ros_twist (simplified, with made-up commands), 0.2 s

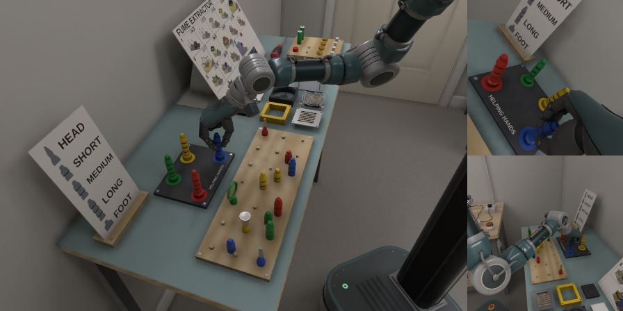R 469 -363 885, 1 -1 -100, 94 -33 1, 9, tips 15 34 124, 25 57 125, 6 59 125, -10 43 56, -22 42 51. Base. Camera 639 293 1487, -22 -69 -69, -93 36 -7

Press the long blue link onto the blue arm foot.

twist: {linear: {x: -0.004, y: 0.002, z: -0.028}, angular: {x: 0.00, y: 0.00, z: 0.00}}
gripper: {position: 0.000}
thumb: {thumb_x: 0.009, thumb_y: 0.029, thumb_z: -0.020}
index: {index_x: -0.007, index_y: -0.014, index_z: -0.012}
middle: {middle_x: 0.003, middle_y: -0.010, middle_z: -0.007}
ring: {ring_x: 0.000, ring_y: 0.000, ring_z: 0.000}
little: {little_x: 0.000, little_y: 0.000, little_z: 0.000}
cmd_vel: {linear: {x: 0.000, y: 0.000}, angular: {z: 0.00}}
